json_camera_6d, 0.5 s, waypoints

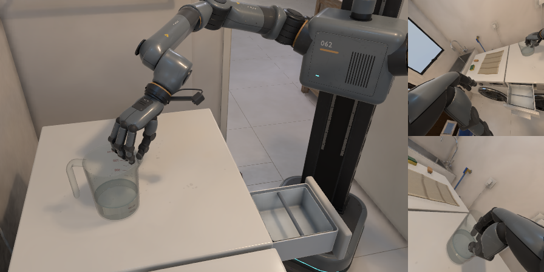R -159 44 854, -20 91 36, -62 17 -77, 12, tips 17 32 123, 25 62 125, 6 60 125, -14 64 121. L 421 -223 698, -1 82 57, 53 -48 70, 96, tips 17 13 122, 29 -106 123, 6 -107 125, -18 -107 121. Camera 760, 1 -82 -57
{"right": {"position": [-0.159, 0.044, 0.854], "rotation": [0.761, 0.375, -0.530, -0.618, 0.168, -0.768], "gripper": 0.012, "thumb": [0.017, 0.032, 0.123], "index": [0.025, 0.062, 0.125], "middle": [0.006, 0.060, 0.125], "ring": [-0.014, 0.064, 0.121]}, "left": {"position": [0.421, -0.223, 0.698], "rotation": [-0.847, -0.308, 0.434, 0.532, -0.480, 0.697], "gripper": 0.096, "thumb": [0.017, 0.013, 0.122], "index": [0.029, -0.106, 0.123], "middle": [0.006, -0.107, 0.125], "ring": [-0.018, -0.107, 0.121]}}

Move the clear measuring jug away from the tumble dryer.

{"right": {"position": [-0.159, 0.044, 0.853], "rotation": [0.760, 0.374, -0.531, -0.618, 0.167, -0.768], "gripper": 0.058, "thumb": [0.017, 0.008, 0.123], "index": [0.027, 0.084, 0.125], "middle": [0.006, 0.085, 0.124], "ring": [-0.016, 0.087, 0.121]}, "left": {"position": [0.421, -0.223, 0.698], "rotation": [-0.847, -0.308, 0.434, 0.532, -0.480, 0.697], "gripper": 0.096, "thumb": [0.017, 0.013, 0.122], "index": [0.029, -0.106, 0.123], "middle": [0.006, -0.107, 0.125], "ring": [-0.018, -0.107, 0.121]}}
